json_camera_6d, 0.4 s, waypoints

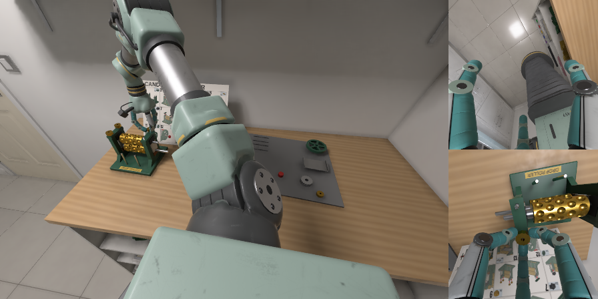R -306 -88 715, -1 75 66, -64 -51 57, 22, tips 0 -20 147, 16 9 147, -17 9 147. L -422 123 83, 0 74 67, 18 -66 73, 142, tips 0 82 147, 71 -41 147, -71 -41 147. Base. Head -80 42. Camera 581, 0 -74 -67
{"right": {"position": [-0.306, -0.088, 0.715], "rotation": [-0.767, 0.419, -0.486, -0.641, -0.515, 0.569], "gripper": 0.022, "thumb": [0.000, -0.020, 0.147], "index": [0.016, 0.009, 0.147], "middle": [-0.017, 0.009, 0.147]}, "left": {"position": [-0.422, 0.123, 0.083], "rotation": [-0.984, -0.120, 0.129, 0.176, -0.659, 0.731], "gripper": 0.142, "thumb": [0.000, 0.082, 0.147], "index": [0.071, -0.041, 0.147], "middle": [-0.071, -0.041, 0.147]}, "base": [0.000, 0.000, 0.000], "head": [-1.394, 0.734]}

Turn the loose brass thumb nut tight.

{"right": {"position": [-0.305, -0.088, 0.715], "rotation": [-0.197, 0.647, -0.736, -0.980, -0.132, 0.146], "gripper": 0.034, "thumb": [0.000, -0.025, 0.146], "index": [0.022, 0.013, 0.146], "middle": [-0.021, 0.012, 0.146]}, "left": {"position": [-0.423, 0.123, 0.083], "rotation": [-0.984, -0.119, 0.130, 0.176, -0.659, 0.731], "gripper": 0.142, "thumb": [0.000, 0.082, 0.147], "index": [0.071, -0.041, 0.147], "middle": [-0.071, -0.041, 0.147]}, "base": [0.000, 0.000, 0.000], "head": [-1.392, 0.734]}
